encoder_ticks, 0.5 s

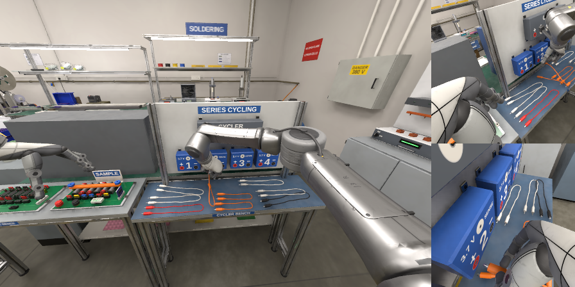R joints 93 29 -82 69 -109 91 -17, 731 -20 894, 45 30 -84, -2 -94 -34, 0, tips 18 39 122, 19 62 123, 7 49 67, -11 47 60. L joints 35 110 -21 118 125 -53 13, 513 401 1059, -12 -32 -94, -94 34 1, 104, tips 9 10 133, 25 -112 135, 6 -113 135, -11 -113 131. Torso joints 610. Base. Camera 147 -5 1340, 90 -7 -44, -8 -100 0
3103,2374,1119,2834,802,3078,1857,0,18,39,122,19,62,123,7,49,67,-11,47,60,2443,3296,1806,3394,3475,1446,2193,104,9,10,133,25,-112,135,6,-113,135,-11,-113,131,610,0,0,2048

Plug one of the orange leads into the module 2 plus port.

3104,2364,1119,2798,801,3070,1832,0,20,52,117,21,51,118,7,49,68,-11,47,60,2443,3296,1806,3394,3475,1447,2193,104,9,10,133,25,-112,135,6,-113,135,-11,-113,131,610,0,0,2048
